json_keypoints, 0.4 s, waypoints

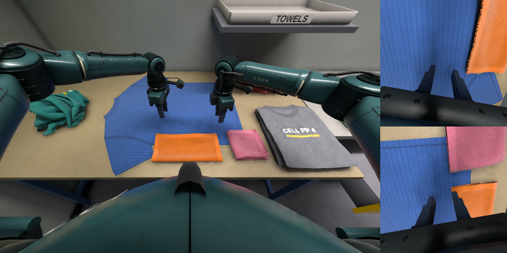R 512 -126 892, -5 -4 -100, -99 -16 6, 34. L 543 117 889, -5 -2 -100, -98 18 5, 34. Base. Head 0 50. Camera 106 0 1308, 64 0 -77, 0 -100 0
{"right": {"points": [518.0, -120.6, 1011.8, 538.7, -121.3, 890.5, 485.1, -129.8, 893.6]}, "left": {"points": [548.9, 119.3, 1008.9, 516.2, 121.8, 890.4, 568.9, 112.2, 887.8]}, "base": [0.0, 0.0, 0.000], "head": [-0.001, 0.872]}

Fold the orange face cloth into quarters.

{"right": {"points": [445.3, -75.8, 1017.6, 468.9, -76.0, 896.8, 421.1, -101.8, 899.7]}, "left": {"points": [531.4, 130.1, 1013.6, 506.4, 138.4, 893.5, 551.8, 109.9, 894.0]}, "base": [-0.2, 0.1, 0.000]}
